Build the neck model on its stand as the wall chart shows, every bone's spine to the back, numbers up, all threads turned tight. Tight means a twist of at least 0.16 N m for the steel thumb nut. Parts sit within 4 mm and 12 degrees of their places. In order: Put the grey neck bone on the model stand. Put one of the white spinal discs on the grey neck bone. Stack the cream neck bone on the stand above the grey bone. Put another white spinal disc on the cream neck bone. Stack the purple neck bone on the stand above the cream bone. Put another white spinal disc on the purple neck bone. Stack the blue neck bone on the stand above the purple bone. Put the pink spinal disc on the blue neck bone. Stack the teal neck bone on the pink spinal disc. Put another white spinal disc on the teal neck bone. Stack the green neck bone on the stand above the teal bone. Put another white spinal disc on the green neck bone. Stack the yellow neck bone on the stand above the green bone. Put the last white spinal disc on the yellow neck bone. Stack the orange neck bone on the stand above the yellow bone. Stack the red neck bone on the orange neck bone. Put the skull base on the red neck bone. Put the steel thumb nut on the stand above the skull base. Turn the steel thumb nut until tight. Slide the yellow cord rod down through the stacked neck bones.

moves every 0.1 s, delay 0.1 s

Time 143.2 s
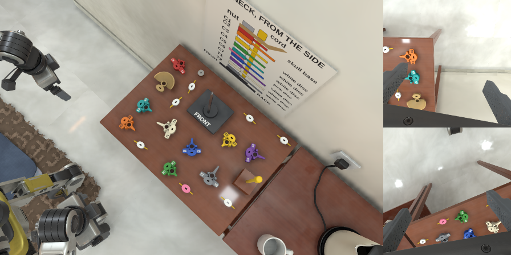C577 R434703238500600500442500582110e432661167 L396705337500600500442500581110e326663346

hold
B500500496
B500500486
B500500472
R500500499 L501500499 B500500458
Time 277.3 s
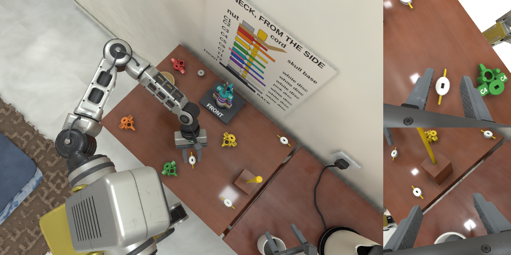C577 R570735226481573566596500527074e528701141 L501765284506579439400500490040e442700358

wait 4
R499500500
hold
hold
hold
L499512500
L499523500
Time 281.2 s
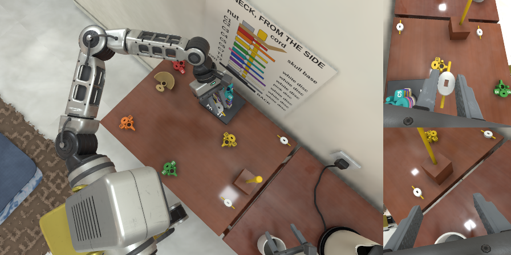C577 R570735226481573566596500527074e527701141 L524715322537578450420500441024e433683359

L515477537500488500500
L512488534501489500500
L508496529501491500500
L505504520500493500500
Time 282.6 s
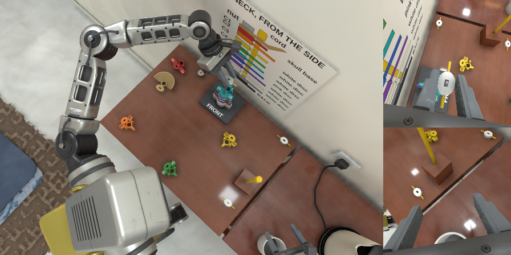C577 R570735226481573566596500527074e527701141 L531711342547579460435500424024e435680358

L500517501
L500520501
L501524501e498506502
L501529501
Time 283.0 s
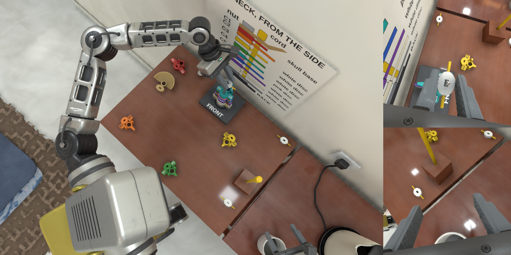C577 R570735226481573566596500527074e527701141 L531720342547579460435500424024e434684359

L501534501
L501535501
L501530501
L501524501
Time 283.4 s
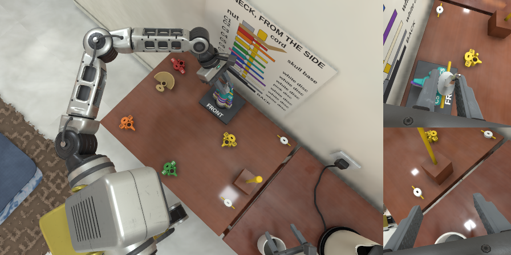C577 R570735226481573566596500527074e527701141 L531734342547579460435499424024e433690360

L501518501
L501512501500500500516
L501506501
hold
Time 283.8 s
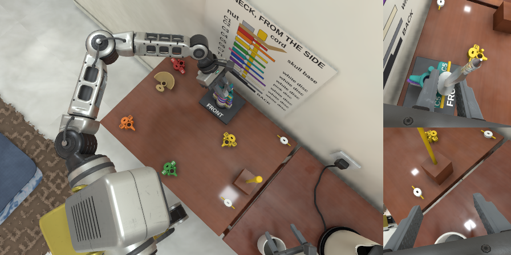C577 R570735226481573566596500527074e527701141 L531741342547579460435500424040e434692360

hold
hold
hold
L494491505
L486483511
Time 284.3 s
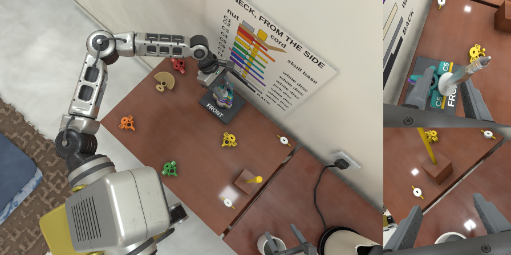C577 R570735226481573566596500527074e527701141 L531741342547579460435500424040e433692360

L480477513500502499500e482493503
L476476508499506498540e479492502
L471482495497511497500
L467491482496515497500
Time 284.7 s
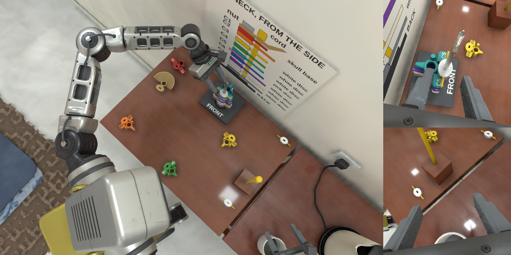C577 R570735226481573566596500527074e527701141 L523732346546578458432501426042e426689361

L468498473496517498500
L471504470497518498500
L475509469497518498500
L479512470497518499500
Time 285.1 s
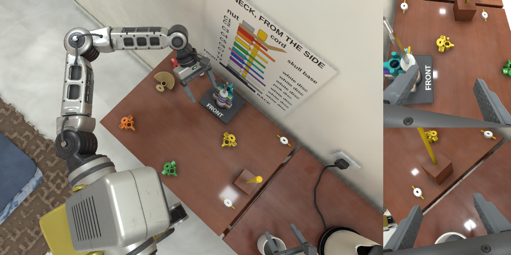C577 R570735226481573566596500527074e527701141 L510730336538574444417500445080e417692362

L483514472497518499500
L485515473497518499500e509502500
L486516474498518500500e511503500
L488516475499518500500e514505500
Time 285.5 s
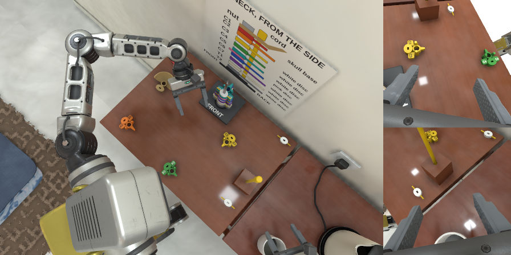C577 R570735226481573566596500527074e527701141 L502736323522570432405500469080e417695363

L489517475498518500500
L489516475498518500500
L490516475499518500500
L490515475499517500500
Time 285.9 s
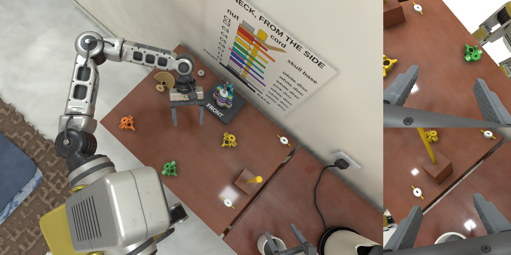C577 R570735226481573566596500527074e527701141 L496744311500568427400500500080e426698362

L489515475498517501500
L488514475498518501500
L487513474498518501500
L486513472498518501500e522506494
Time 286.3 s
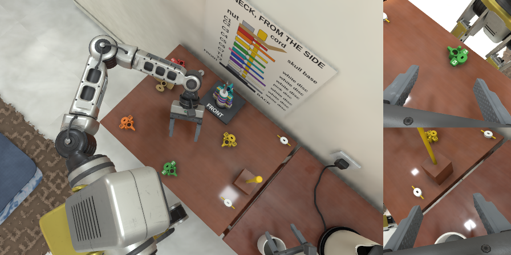C577 R570735226481573566596500527074e527701141 L492750301483567428403500523080e433701361

L486513471497517501500e525504492
L486512470497517501500e524508491
L485512470497517501500e525512489
L485513471497516502500e525511488
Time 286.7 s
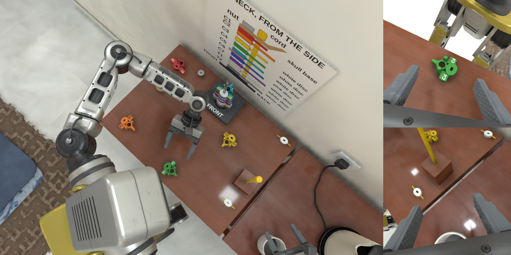C577 R570734226481573566596500527074e527701141 L485756287460563433414500551080e447705356

L486514474497514503500e524511487
L489513478497512502500
L492513485498509502500
L495512492499507502500
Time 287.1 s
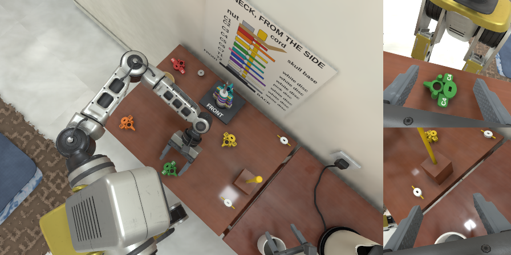C577 R570735226481573566596500527074e527701141 L480762276445559440427500568080e456710351

L498507496
L499502499
hold
hold
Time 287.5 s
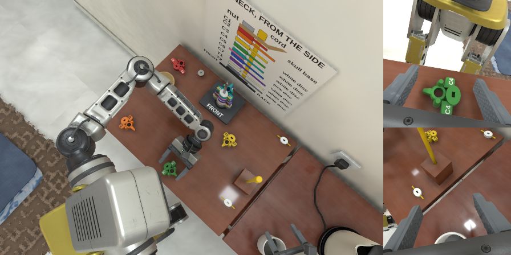C577 R570735226481573566596500527074e527701141 L479764274442557443430500571080e457712350

L500512500
L500523500
L499525500
L500521500
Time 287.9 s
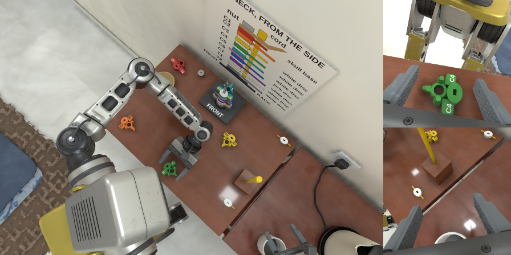C577 R570735226481573566596500527074e527701141 L478769275442557443430499571080e458714349

L500516500
L500510500
L501505500
hold
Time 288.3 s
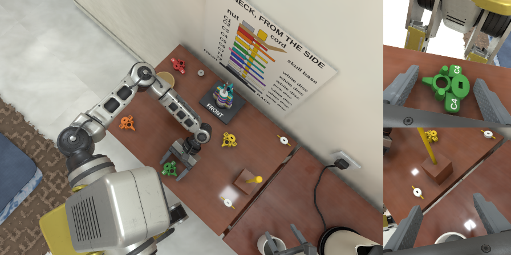C577 R570735226481573566596500527074e527701141 L478777275442557442429500571080e458718348

hold
L499500500500500500478
hold
hold
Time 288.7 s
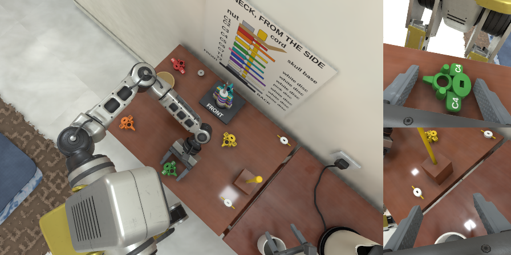C577 R570735226481573566596500527074e527701141 L478777274442557442429500571075e458718348

hold
L500498500
L500491500500500500493
L501482500e499488504
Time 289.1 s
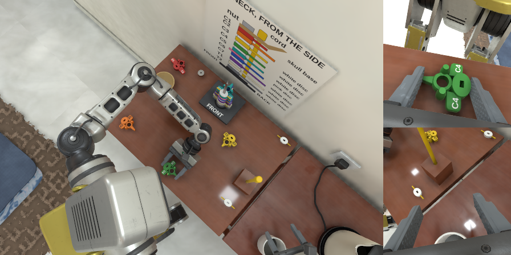C577 R570735226481573566596500527074e527701141 L478776274442557442429500571065e458718348

L502474502500497500500e496483507
L503469503499493500500
L505466508499488500500
L509463514500485500500
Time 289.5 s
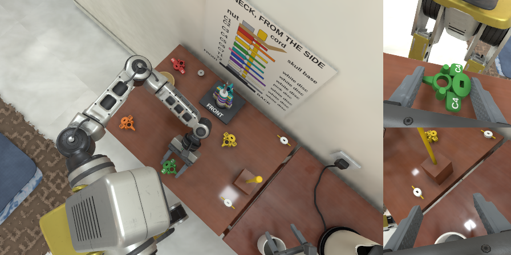C577 R570735226481573566596500527074e527701141 L479765276447558438424500565065e455712351

L512463518500483500500
L513464520500482500500
L514465522500482500500e472481512
L515466523500482500500e474483509
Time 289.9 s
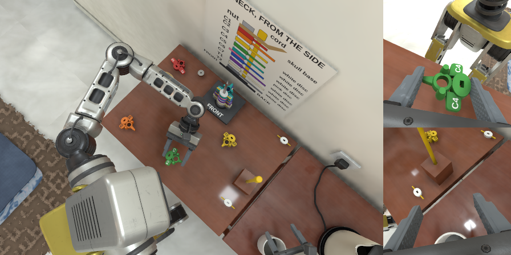C577 R570735226481573566596500527074e527701141 L484748284465558427410500543065e443705358

Re500499500 L516468522500482500500e476486507
L517471523500482500500e478486505
L518472523500482500500e479488504
L518472524500482500500
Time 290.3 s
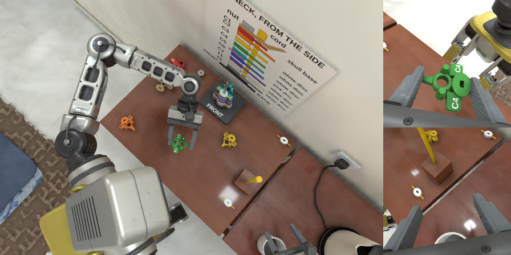C577 R570735226481573566596500527074e527701141 L492735294486558420401500517065e432697361

L519473524500482500500
L520474524500482500500
L521474525501482500500
L521475526501482500500
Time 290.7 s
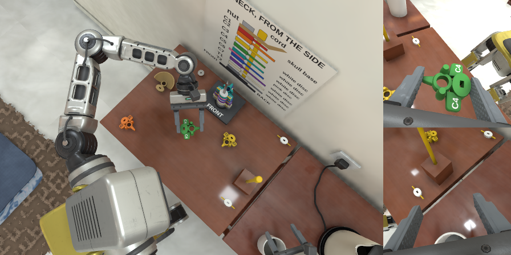C577 R570735226481573566596500527074e527702141 L500723305508558419401500490065e425694362

L522476528500482500500
L524477529500482500500
L526478530500482500500e499490499
L527478532500482500500e502488498
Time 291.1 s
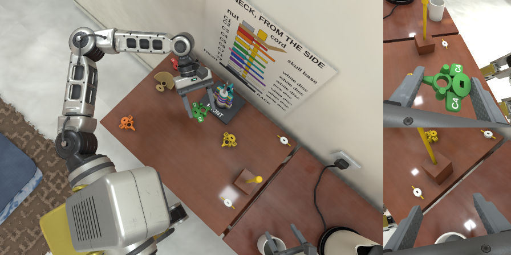C577 R570735226481573566596500527074e527702141 L510712317530559425407500463065e422691362

L529481534500482499500
L531485536500482499500
L532490536499483499500
L530497534499484500500
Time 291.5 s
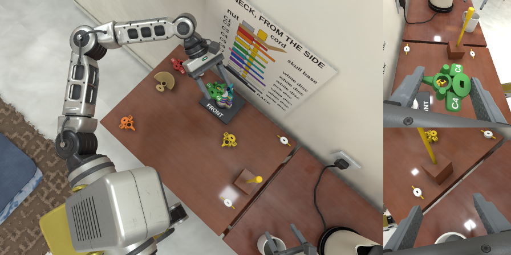C577 R570735226481573566596500527074e527701141 L523704333549558435420500440065e425687361

L526503529500487500500
L521507523500489499500e507498498
L514510515500492499500e502499499
L507510508500495500500e499502500
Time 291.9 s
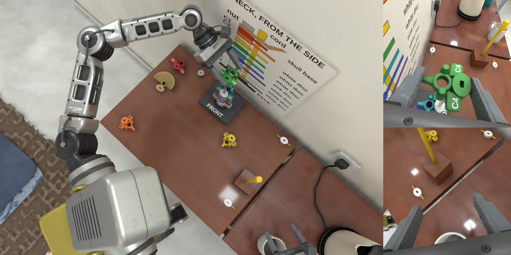C577 R570735226481573566596500527074e527701141 L534706345561557445434500425065e430686360

L503507503500497500500e499503501
hold
hold
hold
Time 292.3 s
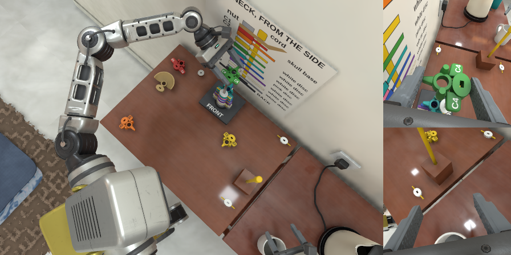C577 R570735226481573566596500527074e527701141 L534708346563557447436500423065e430687360

L500507500
L500514500
L501517500
L500516500
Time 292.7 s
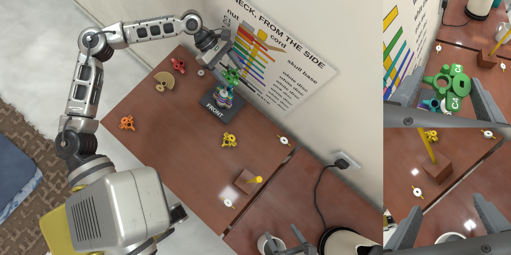C577 R570735226481573566596500527074e527701141 L534712345563557447435500424065e430688361

L500521501
L500525501
L501531501
L501535501
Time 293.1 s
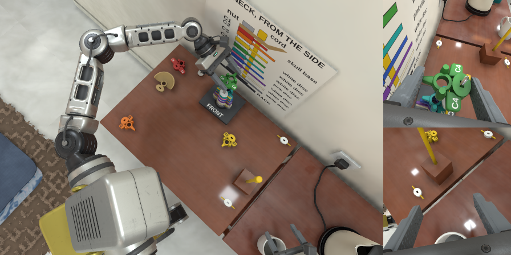C577 R570735226481573566596500527074e527701141 L534722345563557447435500424065e429692361

L500535501
L500530501e499507500
L501522501e502505500
L501514501501500500515
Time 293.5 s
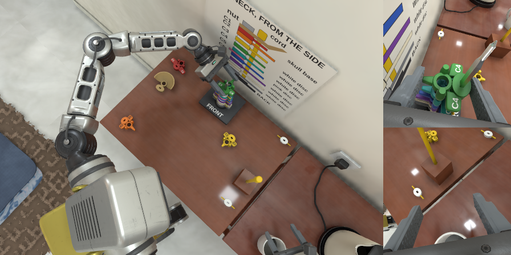C577 R570735226481573566596500527074e527701141 L534736345563557447436500424065e429698362

L500507501
hold
L500500499
hold
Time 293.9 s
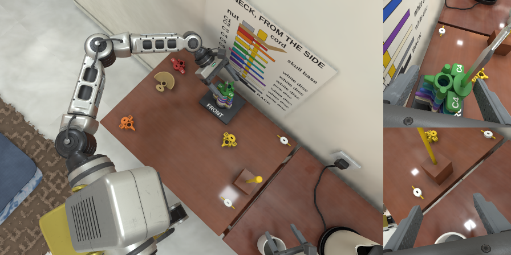C577 R570735226481573566596500527074e527701141 L534738346563557447436500423080e429699362

hold
R505500491 L494492505
R511500482 L487483511
R515500475 L481478515500500501500
R516500473 L476479517501500502500
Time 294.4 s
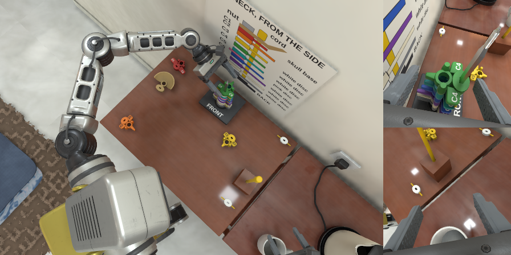C577 R573735221481573566596500527074e527701140 L531734349563558447436500424080e425697362

R516500473 L468487519502500502500
R515500476 L459497520503500503500
R512500481 L455505521502500503500
R509500485 L456507522502500503500
